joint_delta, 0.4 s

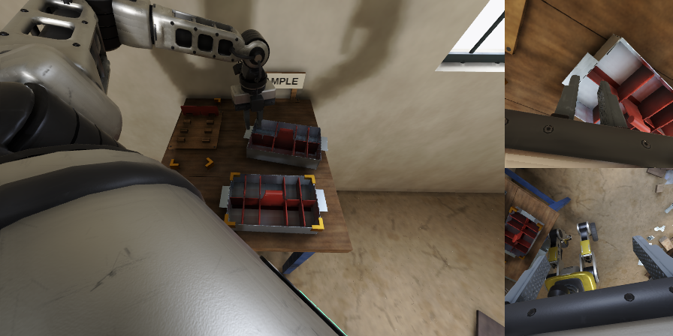R joints 155 42 -115 95 -42 108 -129, 338 -208 458, 0 0 -100, 0 -100 0, 110. L joints 102 66 -117 100 -88 73 -90, 430 352 80, 1 0 -100, 84 -54 1, 26. Torso joints 380. Base. Head 42 54. Camera 94 49 464, 44 40 -81, 67 -74 0

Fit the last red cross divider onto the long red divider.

L493584515394515524675500 B500500500
